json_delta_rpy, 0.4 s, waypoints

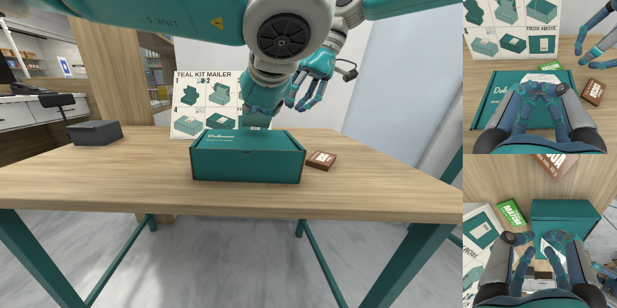R 585 -207 162, 8 35 -93, -61 76 23, 25, tips 0 -20 123, 19 0 123, 0 19 123, -19 0 123. L 517 -93 170, 87 -12 -48, 24 -75 61, 1, tips 0 7 123, 8 0 123, 0 -8 123, -9 0 122. Base. Head -4 24. Camera 170 -7 210, 91 -7 -41, -7 -100 0

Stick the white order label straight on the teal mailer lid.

{"right": {"position": {"x": 1.6, "y": 17.4, "z": -1.6}, "rotation": {"roll": 0.0, "pitch": -0.2, "yaw": 0.0}, "thumb": {"thumb_x": 0.0, "thumb_y": -0.1, "thumb_z": -0.7}, "index": {"index_x": 0.6, "index_y": 0.0, "index_z": -0.3}, "middle": {"middle_x": 0.0, "middle_y": 0.2, "middle_z": -0.3}, "ring": {"ring_x": -0.3, "ring_y": 0.0, "ring_z": 0.1}}, "left": {"position": {"x": 4.6, "y": 5.0, "z": -9.2}, "rotation": {"roll": 0.0, "pitch": 0.1, "yaw": 0.0}, "grip": 0.00, "thumb": {"thumb_x": 0.0, "thumb_y": -3.0, "thumb_z": -1.6}, "index": {"index_x": -5.0, "index_y": 0.0, "index_z": -2.3}, "middle": {"middle_x": 0.0, "middle_y": 5.0, "middle_z": -2.7}, "ring": {"ring_x": 3.1, "ring_y": 1.0, "ring_z": -1.8}}, "base": {"forward": 0.2, "left": 0.0, "turn_left": 0.0}}
